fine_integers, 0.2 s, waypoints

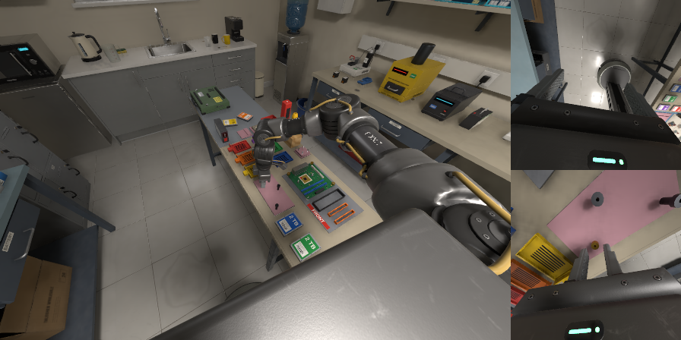R 545 -245 46, 0 0 -100, -95 31 0, 28. L 477 416 437, 0 0 -100, 0 -100 0, 110. Base. Camera 121 -30 704, 59 -25 -77, -39 -92 0
54543,-24534,4638,-18453,25424,44,2811,47705,41617,43749,31407,0,-9,11000,0,0,0

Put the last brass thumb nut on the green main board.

54543,-24534,4038,-19974,24252,45,2811,47677,41685,43741,31409,0,-8,11000,-21,0,-6
